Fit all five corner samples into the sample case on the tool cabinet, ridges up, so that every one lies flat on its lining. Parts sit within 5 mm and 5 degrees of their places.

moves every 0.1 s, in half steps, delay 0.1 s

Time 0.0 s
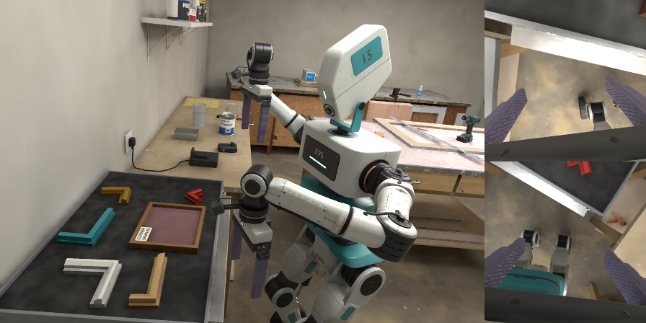C523 R520586520500600500463500593128e516553586 L519644413500600500463500593128e590592394

hold
R500494500 L500494500
R500480500e500482500 L500480500e500482500
R500464500e500464500 L500464500e500464500
R502454499e500456500 L500454500e500456500
R500452500e501456498 L500452500e500456500
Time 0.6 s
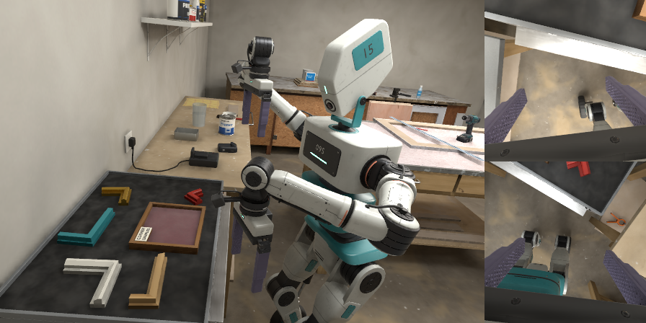C523 R520578520500600500463500593128e516546586 L519637413500600500463500593128e590586394

R500454500e502458499 L500456500e500458500
R500466500e501462502 L500466500e500462500
R500482500e497472505 L500480500e502472499
hold
hold
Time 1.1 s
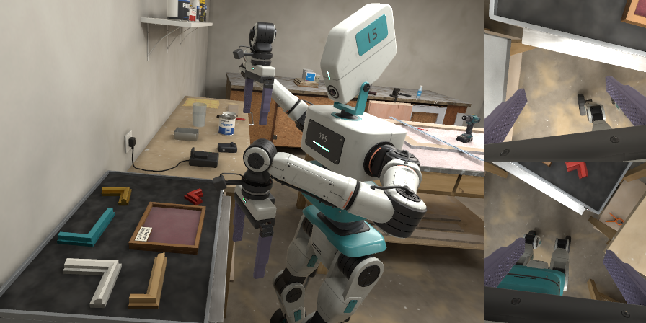C523 R520571520500600500463500593128e516538587 L519629413500600500463500593128e590577394

hold
hold
hold
R500498500 B501500497
B502500490
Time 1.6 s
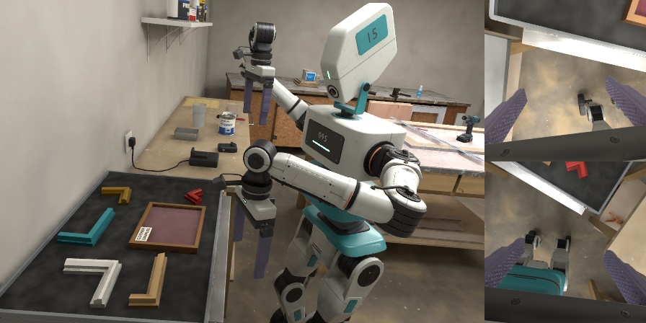C523 R520571520500600500463500593128e516538587 L519629413500600500463500593128e590577394

B504500479
L499500502 B507500469
R499500502 B509500459
B510499451
B512499443
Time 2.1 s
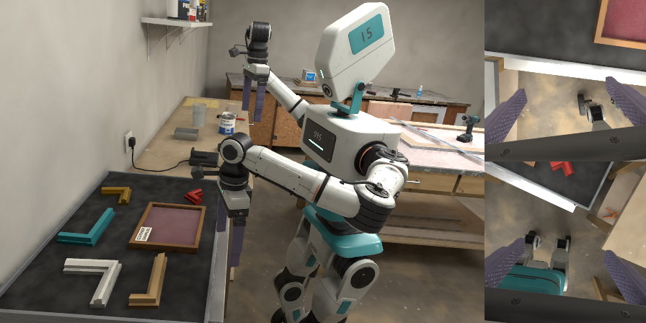C523 R516571531500600500476500597128e522538598 L501629425500600500476500597128e569577397

L499498502 B514499437
B515499431
B515499427
R501500502 B515499424
B516499423
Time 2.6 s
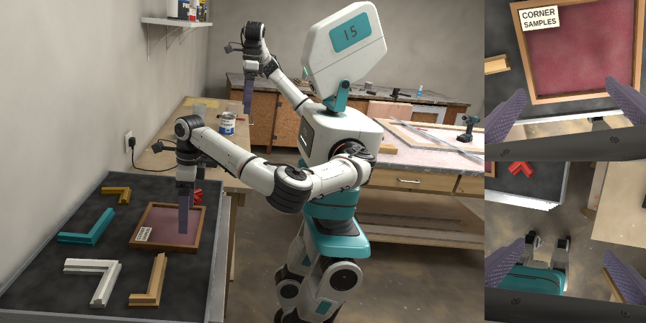C523 R514571555500600500503500600128e537538618 L470629457500600500503500600128e528577412

L500500500 B517499422
B516499424
B515499427
B514499431
B514499436
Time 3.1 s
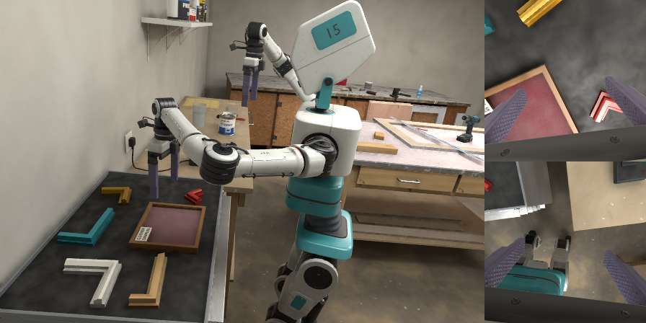C523 R517571578500600500529500596128e554538631 L450629495500600500529500596128e497577433

B512499443
B510500451
L501500498 B508500459
B507500469
R499500498 B505500479
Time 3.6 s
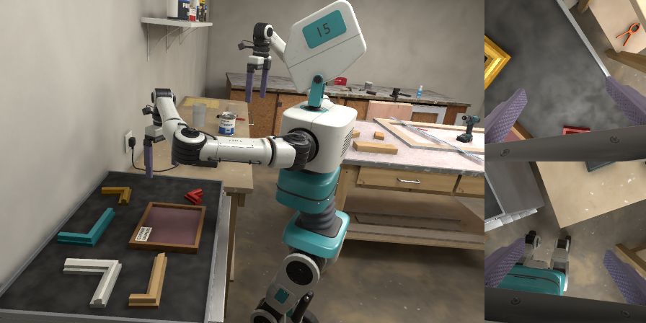C523 R524571595500600500548500588128e573538640 L441629527500600500548500588128e472577460

L499500498 B503500489
hold
hold
hold
L500500500
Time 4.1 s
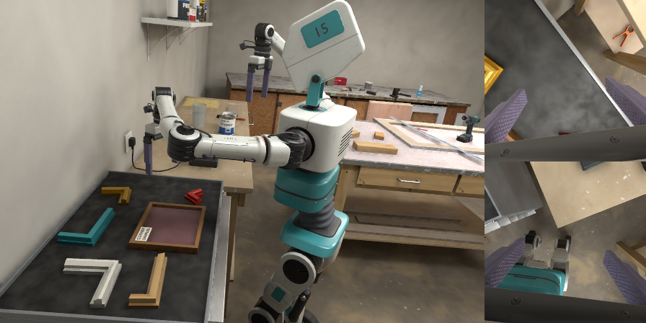C523 R525571596500600500549500587128e574538641 L441629530500600500549500587128e471577463

hold
hold
L504496478500490500460
L509492450500476500460
L516490417500460500460
L522490392500448500460
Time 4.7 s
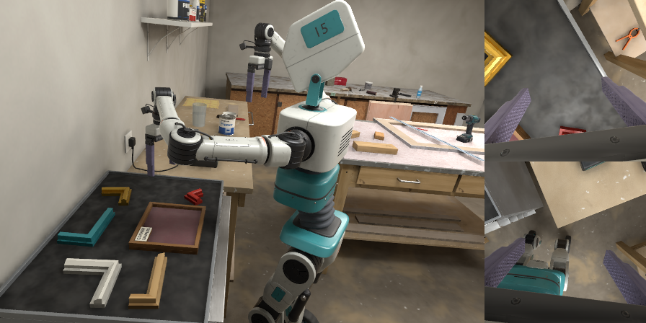C523 R525571596500600500549500587128e574538641 L442628522500600500538500593105e472578457

L523492381500444500460
L525494381499442498460
L525494381499442498460
L522496379499442498481
L524498379499442498500
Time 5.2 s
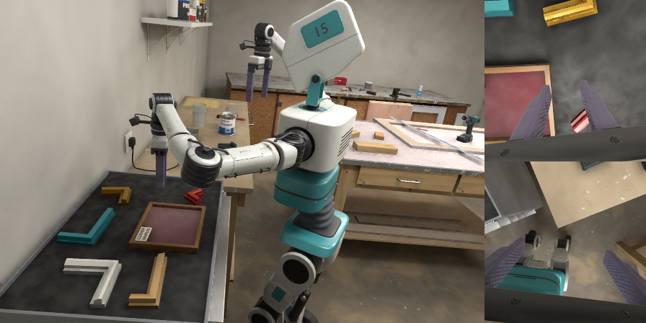C523 R525571596500600500549500587128e574538641 L449626489499600500484499599046e486579431

L525498381499442498500
L523498381499442498500
L523500381498442499500
L525500381498442499500
L523502381500444500500e579512463
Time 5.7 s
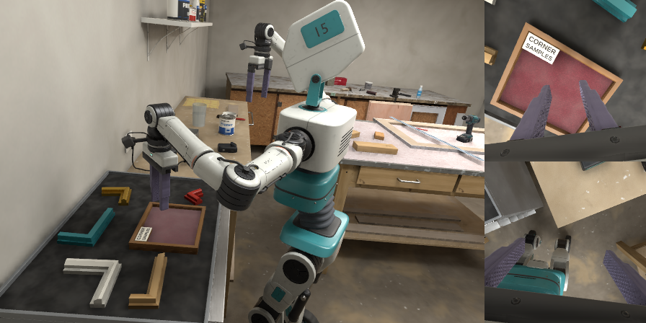C523 R525571596500600500549500587128e574538641 L456626453500600500429500570046e514581410

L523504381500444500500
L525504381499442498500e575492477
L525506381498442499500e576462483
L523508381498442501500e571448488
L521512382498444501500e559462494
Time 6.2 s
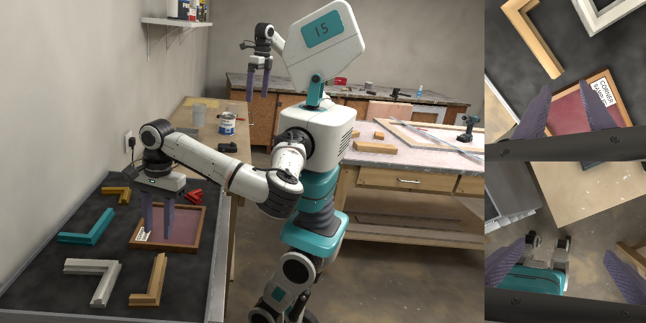C523 R525571596500600500549500587128e574538641 L463627423500600501404500527046e531579404

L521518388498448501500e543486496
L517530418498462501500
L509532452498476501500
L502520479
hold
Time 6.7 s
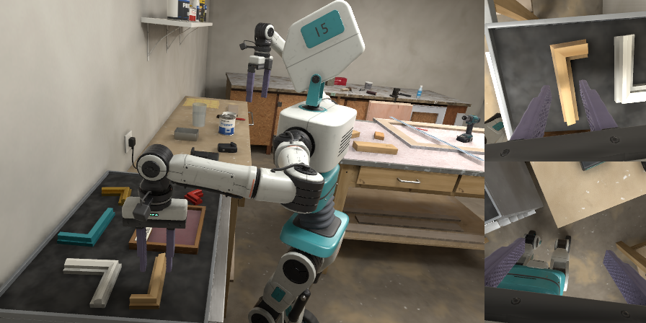C523 R525571596500600500549500587128e574538641 L467634400500600500400500490046e542574403

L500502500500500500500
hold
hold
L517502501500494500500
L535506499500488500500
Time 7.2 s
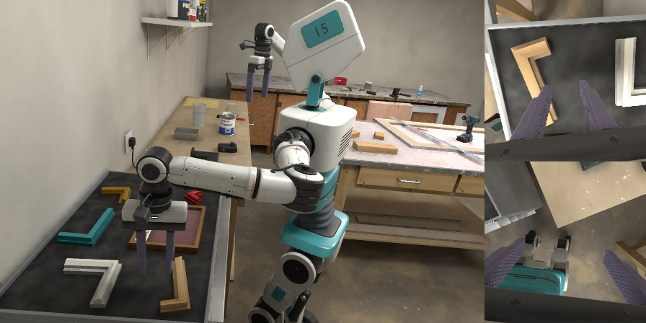C523 R525571596500600500549500587128e574538641 L467634400500600500401500490046e542574403

L547508497500486500500
L553512497500484500500
L547522497500486500500
L535532499500490500500
L518530499500494500500
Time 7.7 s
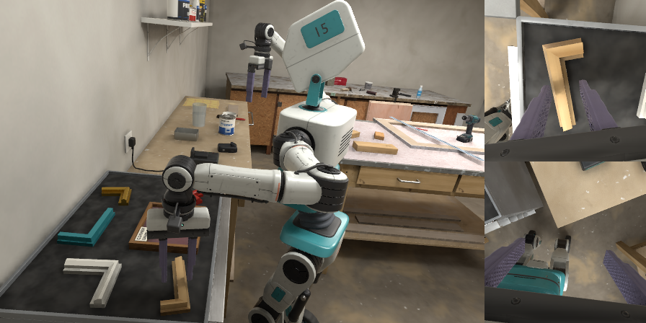C523 R525571596500600500549500587128e574538641 L481639400500600500403500476046e556573404

L506522498
Le498510499
hold
hold
hold
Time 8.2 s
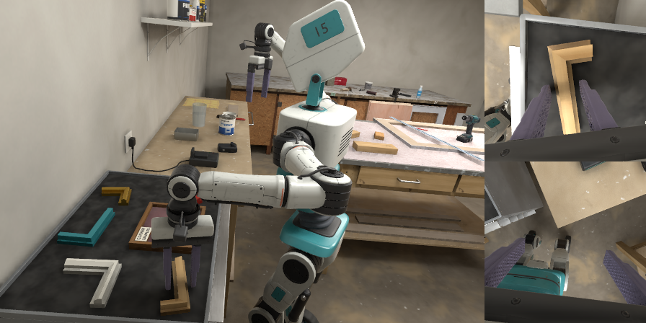C523 R525571596500600500549500587128e574538641 L481642399500600500403500475046e557575404

L500500500500500500460
L500502500500500500460
L500500500500500500460
L500500500
L500500500500500500473
hold
L500488500
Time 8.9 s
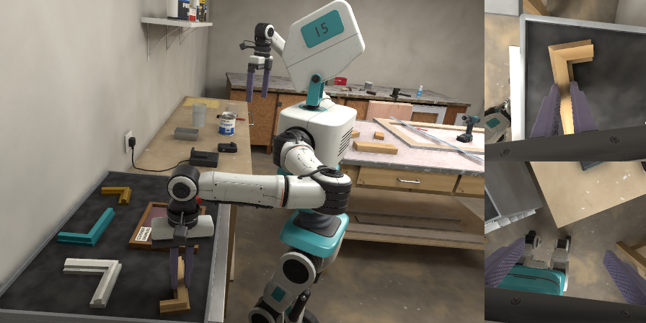C523 R525571596500600500549500587128e574538641 L481642399500600500403500475016e557575404

L500466500
L500448500
L500440500
L500452500
hold
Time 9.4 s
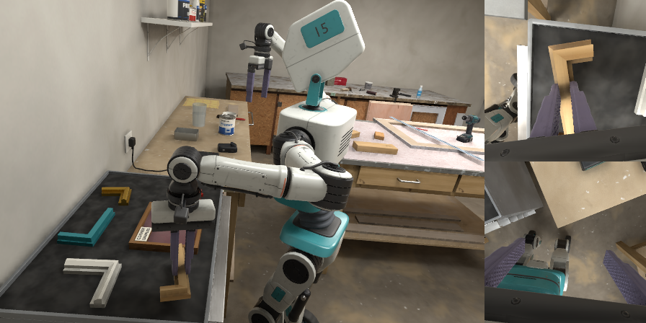C523 R525571596500600500549500587128e574538641 L481630399500600500403499475016e556572404

L500496500
hold
hold
L500490521500502500500
L498482546500506500500e496504499
L497482580500510500500e489504499
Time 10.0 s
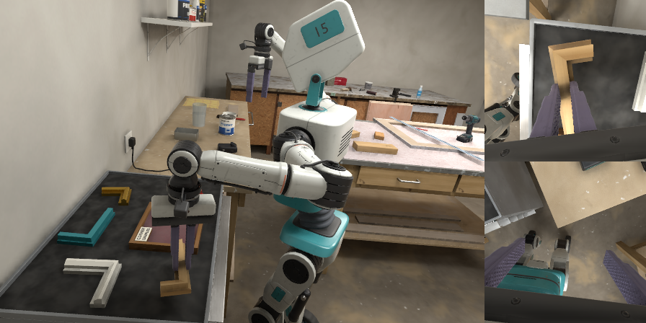C523 R525571596500600500549500587128e574538641 L481628403500600500403500476016e556572404

L497486607502512499500e483500499
L500492618501512498500e472498497
L499498621501514498500e462500496
L497502621502514499500e448502498
L497504623502514499500e435506499
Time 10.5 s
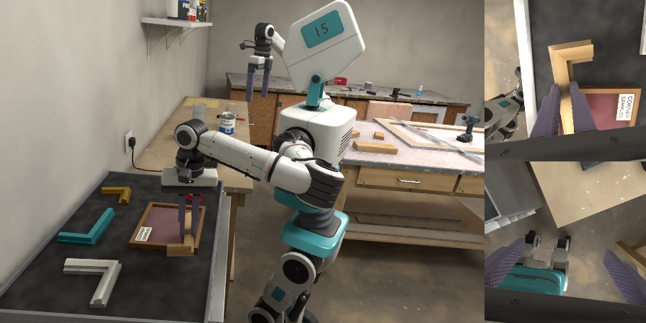C523 R525570596500600500549500587128e574538641 L481625429500600499401500487016e550571404

L499510621502514499500e426510502
L498518613502514499500
L498524575
L498524536502504499500
L499514513
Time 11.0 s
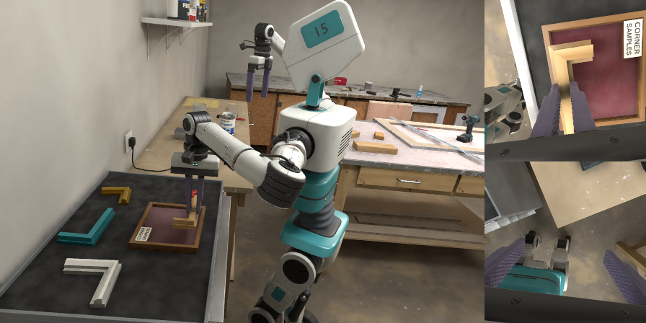C523 R525571596500600500549500587128e574538641 L480630459500600499400500498016e530573405

hold
L500502500
hold
L499502498
L500516500
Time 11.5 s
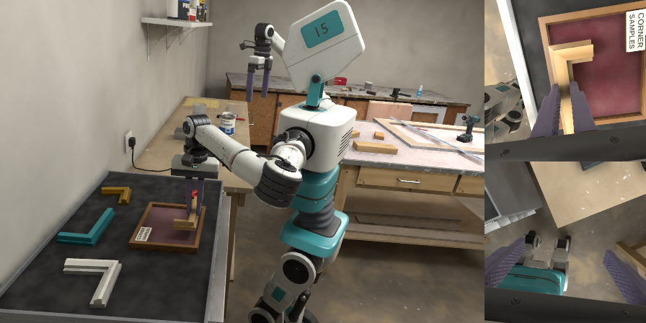C523 R525571596500600500549500587128e574538641 L480631460500600500400500499016e530573405

L500530500
L500528500
L500520500
L500518500
L500518500
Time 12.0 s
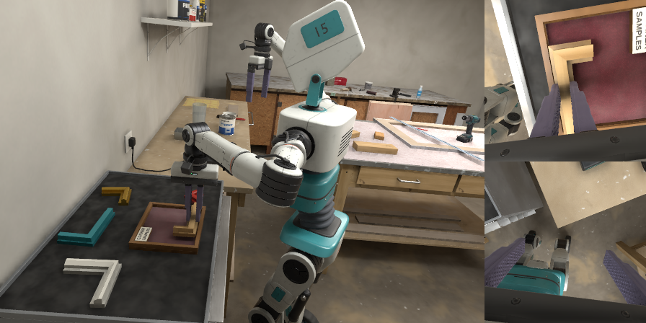C523 R525571596500600500549500587128e574538641 L480638460500600500400500499016e530573405

L500510500
hold
hold
L500502500500500500515
L500502500500500500509
hold
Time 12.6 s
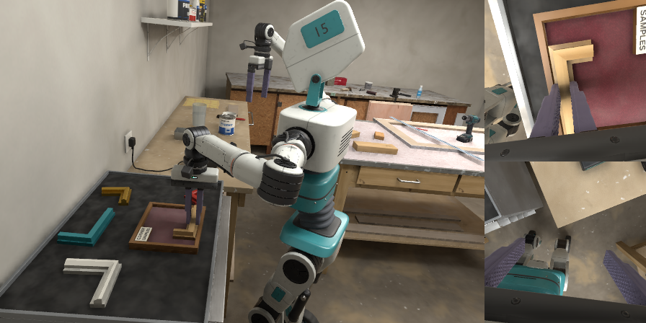C523 R525571596500600500549500587128e574538641 L480639460500600500400500499016e531572405

hold
hold
hold
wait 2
L500484500
L500468506500496500500
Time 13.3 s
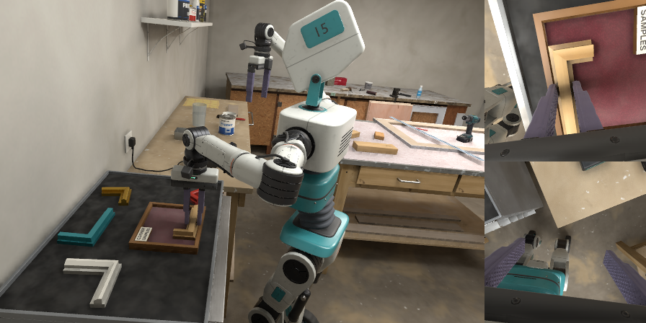C523 R525571596500600500549500587128e574538641 L480638460500600500400500499025e531572405

L494448539500478500500
L491436577500458500521
L488454605500442500500
L486482620500434500500
L487508624500430500500
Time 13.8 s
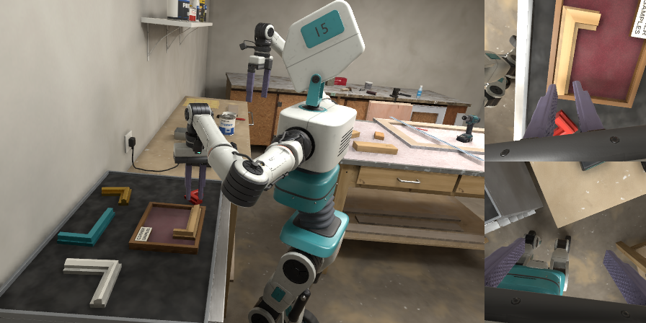C523 R525571596500600500549500587128e574538641 L477626482500600500409500458046e504580415

L488526620502434499500e390540589
L491536588502452499500
L495536549501472502500
L500526521501486502500
hold
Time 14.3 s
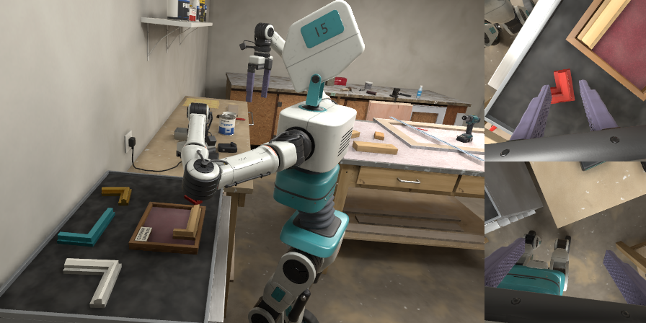C523 R525571596500600500549500587128e574538641 L475634501500600499431499427046e487587430

L500500500502500499500
hold
L500504500
L498520499
L498536499500502500500
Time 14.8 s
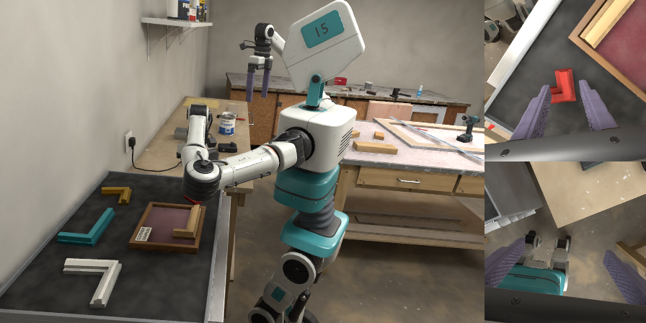C523 R525571596500600500549500587128e574538641 L475636502500600500432500427046e487588430

L499536498
L500526500
L500514500
hold
hold
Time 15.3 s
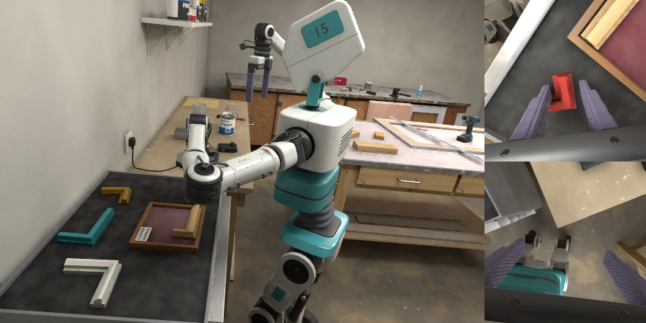C523 R525571596500600500549500587128e574538641 L475642501500600500431500427046e488589429

hold
L500500500500500500460
L500500500500500500460
L500500500500500500460
L500500500500500500468
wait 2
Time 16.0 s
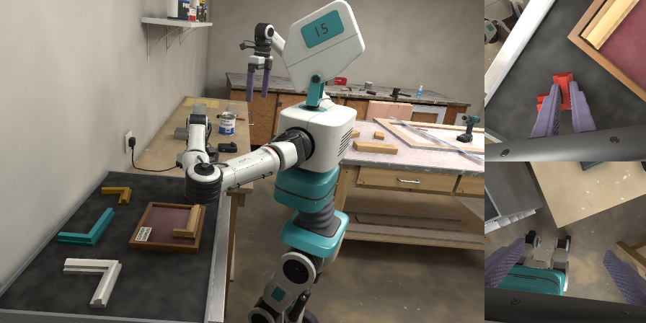C523 R525571596500600500549500587128e574538641 L475642501500600500431500427015e488589429

L500488500
L500466500
L501450502
L500440500
L500452500
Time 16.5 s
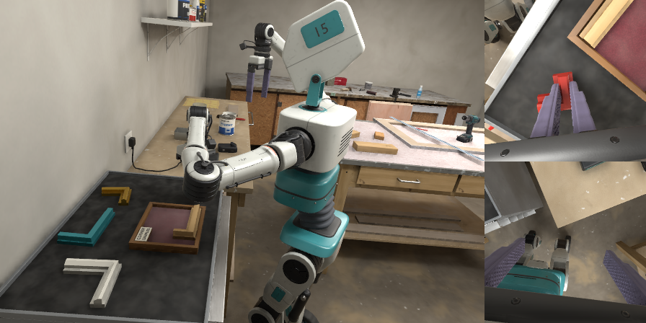C523 R525571596500600500549500587128e574538641 L475634502500600500431500427015e487588430

L500478500
hold
hold
L497492490500518500500
L494484479500538500500
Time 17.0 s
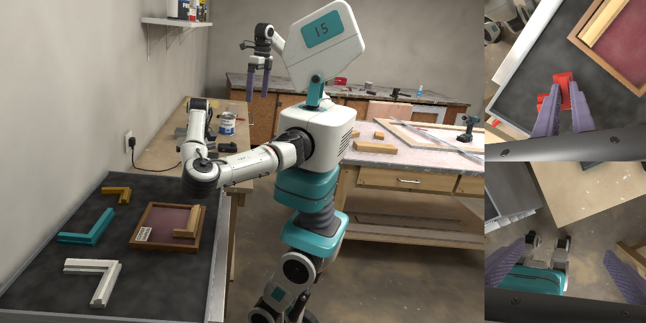C523 R525571596500600500549500587128e574538641 L475629501500600500427500431015e486587431

L492482463500562500500
L488486451500582500500
L487492447500592500500
L487496447500594500500
L487496447500592500500
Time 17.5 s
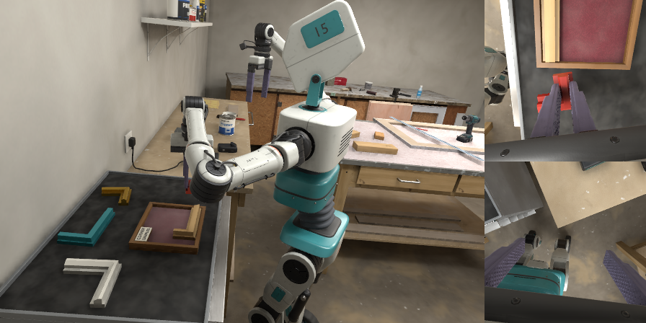C523 R525571596500600500549500587128e574538641 L472625488500600501400500500015e496584421

L487498447498592501500
L487500447498594501500
L487502447500594500500
L487502447500594500500
L487504447498594501500
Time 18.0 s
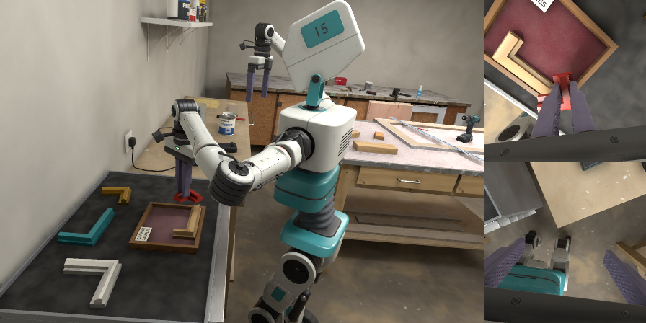C523 R525571596500600500549500587128e574538641 L468626473500600500437500578015e508579413

L487512447498594501500e540488478
L488518449500588500500e538492481
L492520465500562500500
L498522484500532500500
L500516494
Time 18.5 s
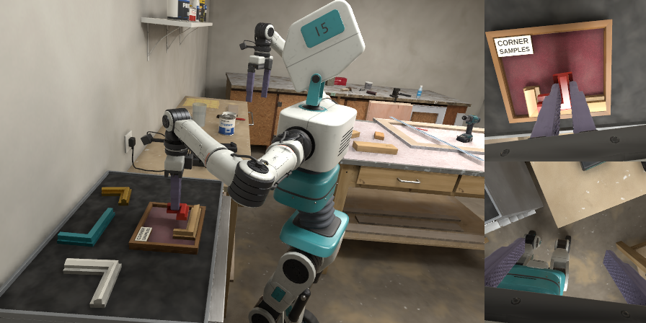C523 R525570596500600500549500587128e574538641 L466630463501600500498500600015e516576409

hold
L500500500
hold
L500502500500502500500
L500516500
L500528500
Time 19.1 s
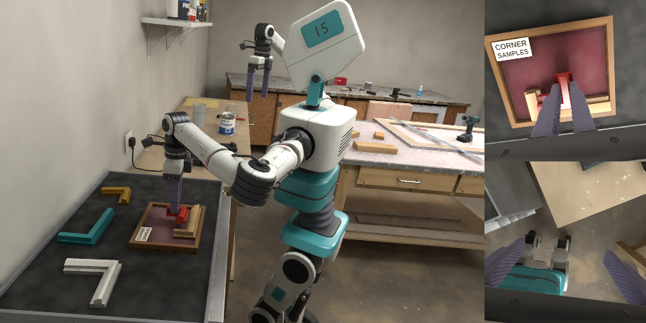C523 R525571596500600500549500587128e574538641 L466633462501600500500500600015e517576409

L499526502
L501522502
L500520500
L500516500
L500510500
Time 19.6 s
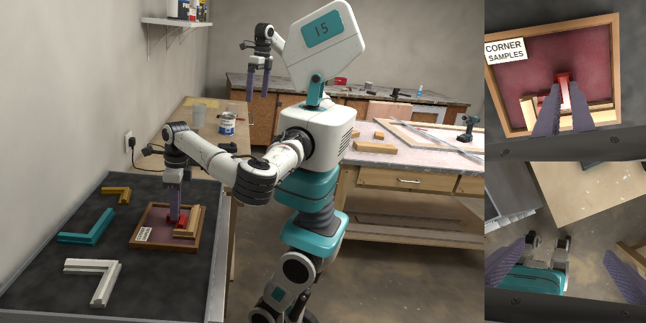C523 R525571596500600500549500587128e574538641 L466639463500600500500500600015e518575408

hold
L500500500
hold
L500500500500500500514
L500500500500500500509
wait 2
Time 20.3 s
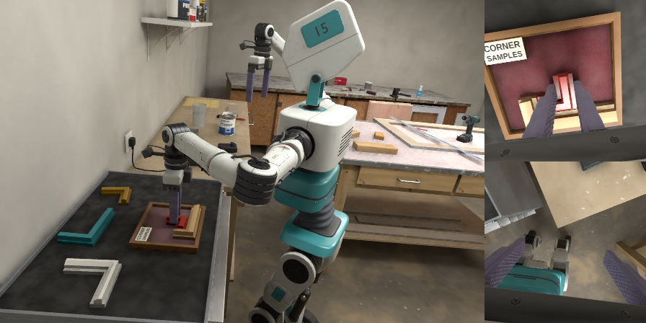C523 R525571596500600500549500587128e574538641 L466639463500600500500500600029e518575408

hold
hold
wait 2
L500486500
L495468504
L467450524500498500500
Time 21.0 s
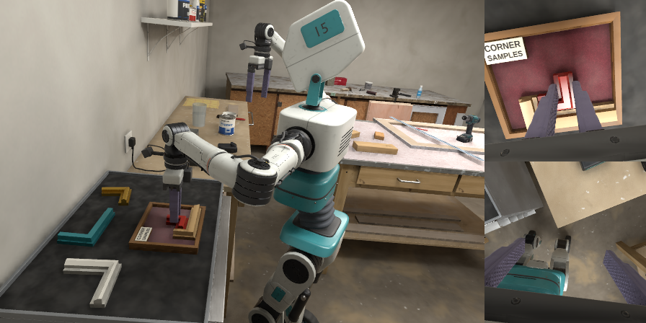C523 R525571596500600500549500587128e574538641 L466637463500600500499500600024e517576409

L436442547498494501522
L414458564498492501500
L402478571500490500500
L398492574500490500500
L398498574501490502500e411514598
